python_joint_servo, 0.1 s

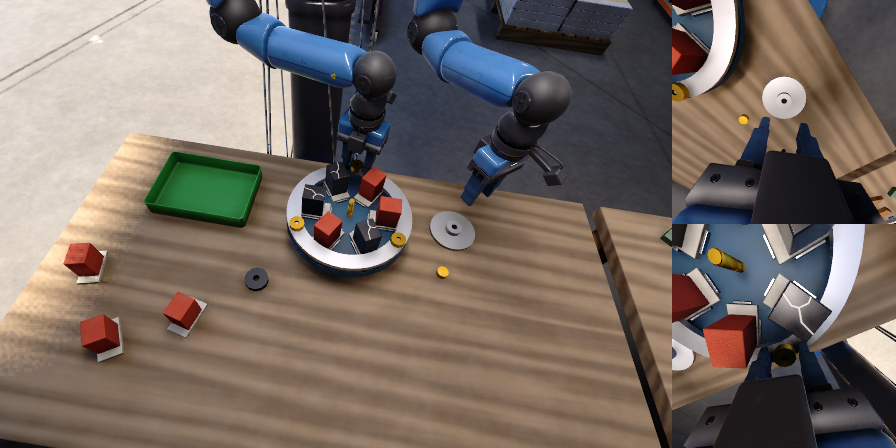R joints -53 2 97 0 -99 80, 302 81 97, 0 0 -100, -45 -89 0, 40. L joints 16 0 108 0 -108 -168, 418 310 147, 0 0 -100, -47 88 0, 40. Torso joints 825. Base. Camera 838 -37 673, -54 9 -83, 4 100 8
right.servo_j([-0.929, 0.038, 1.688, -0.002, -1.726, 1.392])
right.gripper.move(0.040)
left.servo_j([0.273, -0.001, 1.890, 0.001, -1.886, -2.930])
left.gripper.move(0.040)
torso.move(0.825)
base.move(0.000, 0.000, 0.000)

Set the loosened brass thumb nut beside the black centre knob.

right.servo_j([-0.929, 0.039, 1.689, -0.002, -1.730, 1.588])
right.gripper.move(0.017)
